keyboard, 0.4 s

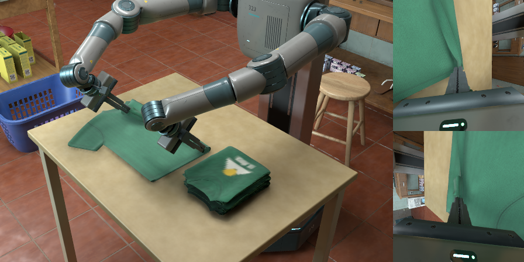R -249 880 1416, 50 75 44, -56 67 -49, 2. L 15 906 1226, 50 74 45, 56 -67 49, 2. Base. Camera 936, 0 57 82, 100 -1 0

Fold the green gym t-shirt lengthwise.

R> d15 r18 w13 i1 l1 x2 L> d3 r2 w3 x2
